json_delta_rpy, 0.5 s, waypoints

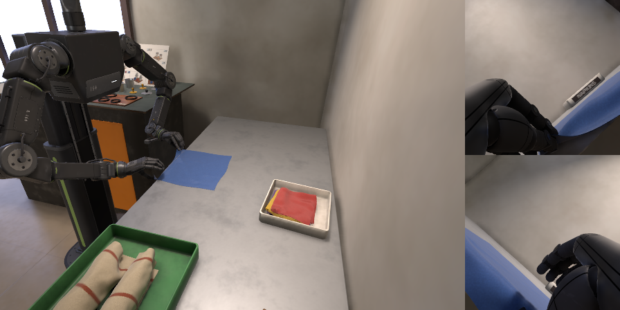R 347 -72 819, 66 38 -64, 56 32 77, 50, tips 13 8 105, 18 70 106, 3 71 105, -11 71 102, -23 73 92. L 337 155 811, 72 -31 -62, -57 24 -79, 0, tips 12 -35 106, 18 -43 106, 2 -39 106, -11 -38 102, -23 -39 92. Base. Camera 852 -856 1383, -21 85 -48, 97 25 3

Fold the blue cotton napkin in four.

{"right": {"position": {"x": -1.9, "y": -1.2, "z": -7.1}, "rotation": {"roll": 0.8, "pitch": -1.7, "yaw": 0.0}, "thumb": {"thumb_x": 0.1, "thumb_y": -0.5, "thumb_z": 0.0}, "index": {"index_x": 0.1, "index_y": 0.4, "index_z": 0.0}, "middle": {"middle_x": 0.1, "middle_y": 0.0, "middle_z": 0.0}, "ring": {"ring_x": 0.0, "ring_y": 0.3, "ring_z": -0.7}, "little": {"little_x": 0.1, "little_y": 0.4, "little_z": -0.1}}, "left": {"thumb": {"thumb_x": 3.7, "thumb_y": -29.5, "thumb_z": -12.8}, "index": {"index_x": -2.3, "index_y": 16.8, "index_z": -7.5}, "middle": {"middle_x": 2.0, "middle_y": 7.0, "middle_z": -3.8}, "ring": {"ring_x": 0.0, "ring_y": 0.1, "ring_z": 0.0}, "little": {"little_x": -0.4, "little_y": -0.7, "little_z": 0.0}}}
